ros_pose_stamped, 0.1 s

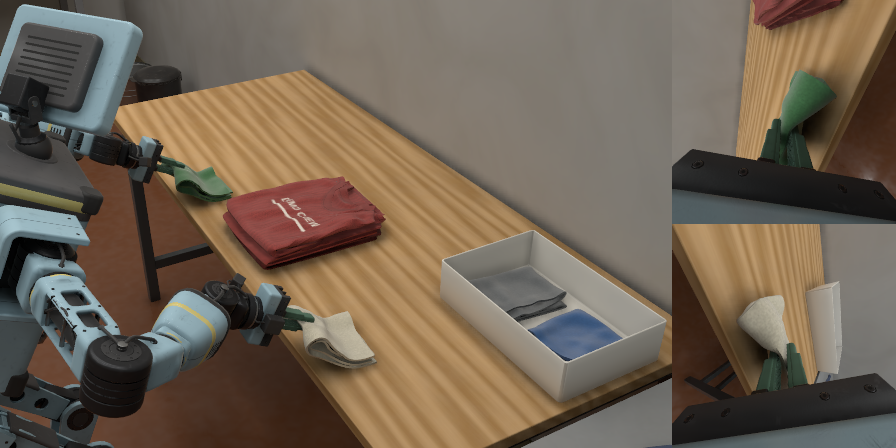R 514 -398 91, 87 -3 -49, 49 -1 87, 10. L 529 377 93, 87 -1 -48, -48 1 -87, 11. Base. Camera -53 -1569 1085, 41 76 -51, 87 -49 -2
right_pose: {position: {x: 0.5143, y: -0.3979, z: 0.0914}, orientation: {x: 0.621, y: 0.601, z: 0.347, w: 0.364}}
right_gripper: {position: 0.0096}
left_pose: {position: {x: 0.5293, y: 0.3773, z: 0.0931}, orientation: {x: -0.605, y: 0.613, z: -0.362, w: 0.356}}
left_gripper: {position: 0.0105}
base: {forward: 0.0000, left: 0.0000, turn_left: 0.000}

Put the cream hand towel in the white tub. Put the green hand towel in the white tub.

right_pose: {position: {x: 0.5228, y: -0.3974, z: 0.1088}, orientation: {x: 0.644, y: 0.624, z: 0.305, w: 0.320}}
right_gripper: {position: 0.0000}
left_pose: {position: {x: 0.5384, y: 0.3765, z: 0.1104}, orientation: {x: -0.627, y: 0.635, z: -0.322, w: 0.315}}
left_gripper: {position: 0.0000}
base: {forward: 0.0001, left: -0.0002, turn_left: 0.000}
